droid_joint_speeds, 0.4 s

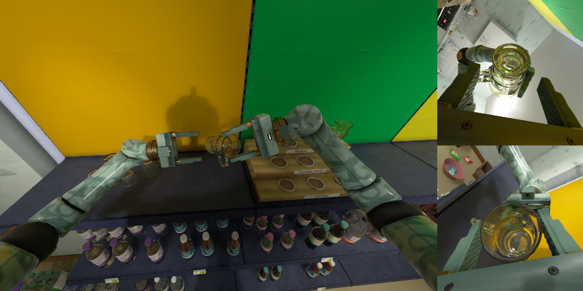R joints 48 35 -33 107 -96 82 -134, 424 -58 250, -2 94 -34, 33 32 89, 68. L joints 47 31 -44 83 -59 69 18, 485 42 208, -3 -100 9, 45 6 89, 73. Torso joints 647. Base. Camera 100 -6 500, 80 -5 -60, -6 -100 0

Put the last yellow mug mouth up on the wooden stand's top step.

[-0.28, 0.25, 0.35, 0.06, 0.03, -0.12, 0.46, 0.47, 0.21, 0.23, -0.10, -0.11, -0.25, 0.24, -0.30, 0.34, -0.002, 0.000, 0.000, 0.000]
